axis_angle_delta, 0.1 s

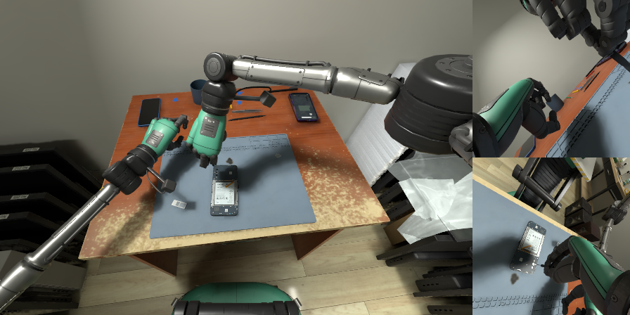R 458 62 848, 23 12 -97, -95 26 -19, 0, tips 16 37 125, 21 49 123, 4 52 123, -9 33 67, -19 34 62. L 574 161 824, 74 -24 -63, -53 37 -76, 11, tips 17 -29 106, 18 -65 108, 7 -44 74, -10 -40 66, -21 -39 60. Base. Head 0 44. Camera 148 0 1258, 60 0 -80, 0 -100 0

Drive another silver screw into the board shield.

right position: 0.0 0.0 -0.1; rotation: 0.00 0.01 -1.00 1.5; thumb: -0.1 0.4 -0.1; index: 0.0 -0.1 -0.1; middle: 0.0 -0.2 -0.1; ring: 0.0 -0.1 0.1; little: 0.1 0.0 0.0
left position: 0.0 0.0 0.0; gripper: 1.1; thumb: 0.0 0.1 0.0; index: 0.0 0.0 0.0; middle: 0.0 0.0 0.0; ring: 0.0 0.0 0.0; little: 0.0 0.0 0.0
base: 0.0 0.0 0.0
head: 0.1 0.0
